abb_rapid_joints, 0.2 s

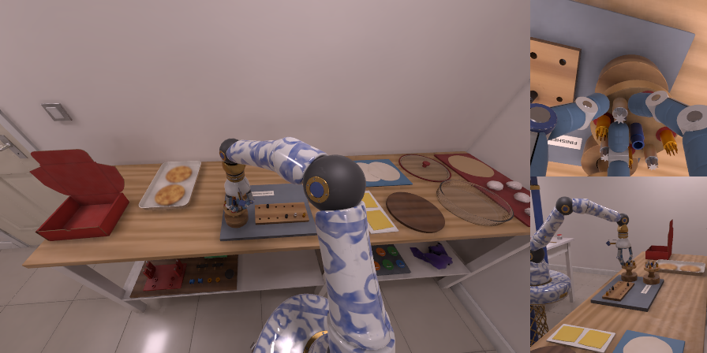R joints -19 33 31 84 -18 67 -34, 457 328 137, 1 1 -100, 7 100 1, 19, tips 0 -18 147, 15 9 147, -15 9 147. Torso joints 514. Base. Camera 23 164 686, 74 11 -66, 15 -99 0
MoveAbsJ [-18.5,33.5,31.4,83.7,-18.3,67.3,-33.6], vmax, fine, tool0;
g_MoveTo 19.2;
Set_thumb [0.0,-17.6,146.7];
Set_index [15.2,9.1,146.9];
Set_middle [-15.1,8.7,146.7];
Set_torso [513.9];
Set_base [0.0,0.0,0.0];

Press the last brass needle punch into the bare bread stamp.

MoveAbsJ [-17.3,31.6,31.9,82.5,-17.3,70.0,-35.1], vmax, fine, tool0;
Set_thumb [0.0,-17.8,146.8];
Set_index [14.8,9.0,146.9];
Set_middle [-14.9,8.9,146.8];
Set_base [-0.1,-0.1,0.0];
